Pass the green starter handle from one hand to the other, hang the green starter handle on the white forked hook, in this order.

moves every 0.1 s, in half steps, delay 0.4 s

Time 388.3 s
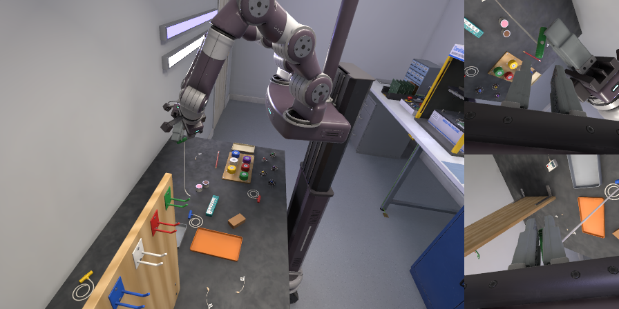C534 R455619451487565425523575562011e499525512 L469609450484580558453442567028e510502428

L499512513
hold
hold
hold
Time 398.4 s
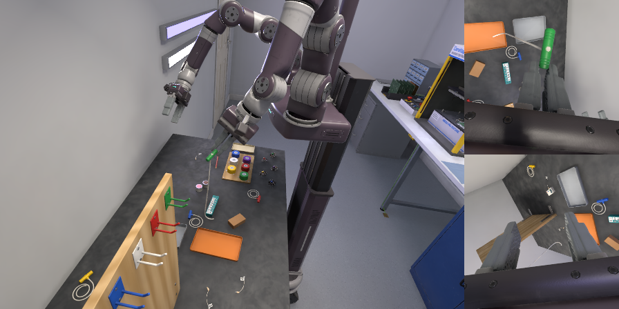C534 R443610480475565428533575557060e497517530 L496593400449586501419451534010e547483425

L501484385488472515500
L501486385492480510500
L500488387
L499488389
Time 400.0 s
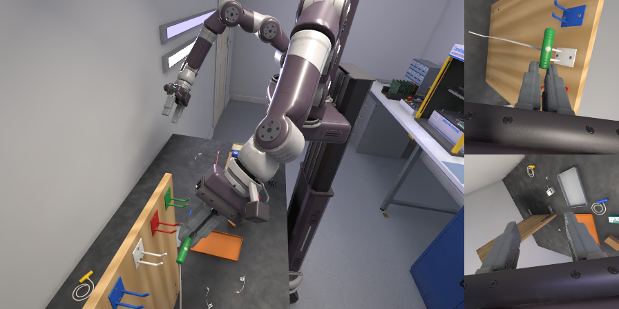C534 R443610480475565428533575557060e497517530 L486587323441575471420441512010e543503392

hold
hold
hold
hold
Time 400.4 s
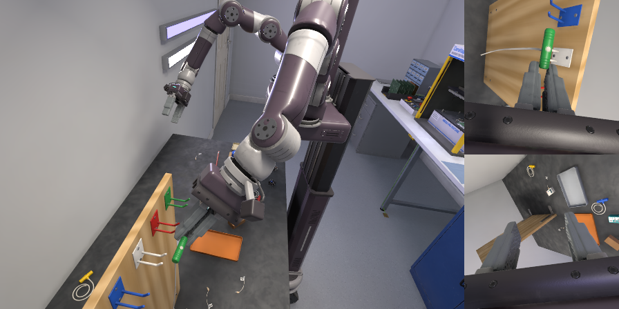C534 R443610480475565428533575557060e497517530 L485587323440575470420441512010e542503392

hold
L503498503
hold
hold
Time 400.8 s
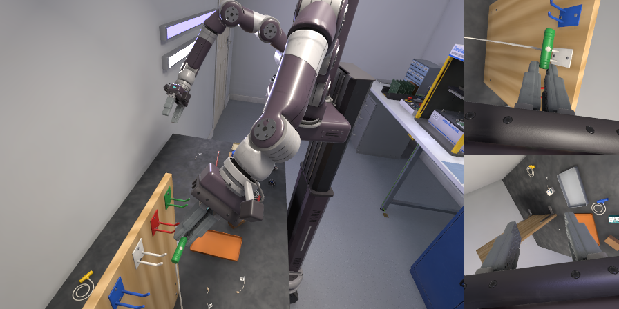C534 R443610480475565428533575557060e497517530 L485587323440575471420441512010e542503392

hold
L493508506
L483520511
L473526513
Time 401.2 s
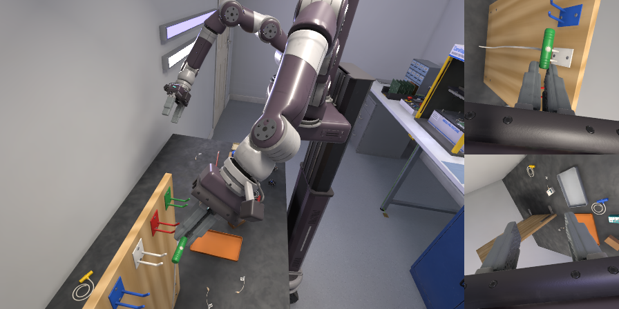C534 R443610480475565428533575557060e497517530 L485587323440575471420441512010e542503392

L470522512502500501500
L468516511
L470508510
L476508508
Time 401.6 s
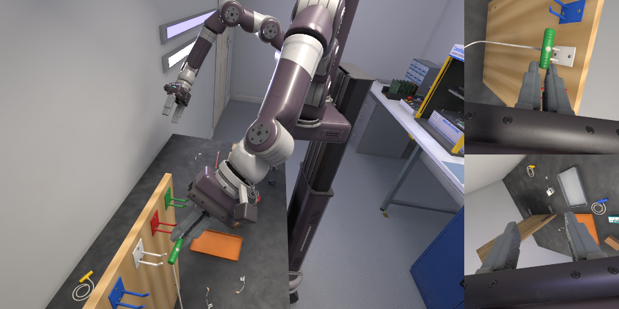C534 R443610480475565428533575557060e497517530 L483590324440575471420441512010e541504391

L481512506
L490514505
L496514505
L499512504
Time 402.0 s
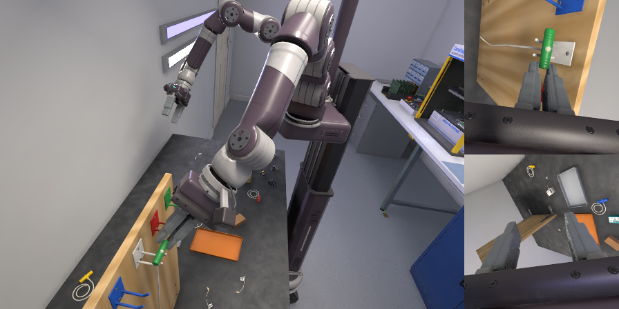C534 R443610480475565428533575557060e497517530 L476593326440575472420441512010e537507391

L501510503
L501504503
L503502503500500500500
hold
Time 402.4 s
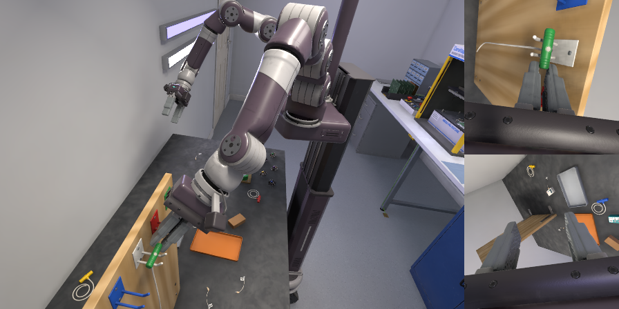C534 R443610480475565428533575557060e497517530 L473597326440575471420441512010e534510390

hold
hold
hold
hold
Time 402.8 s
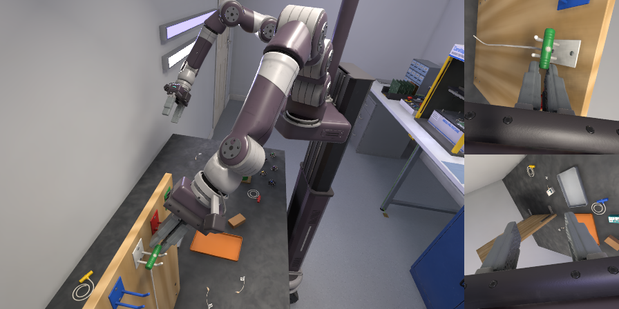C534 R443610480475565428533575557060e497517530 L473598326440575471420441512010e534511389

hold
hold
hold
hold
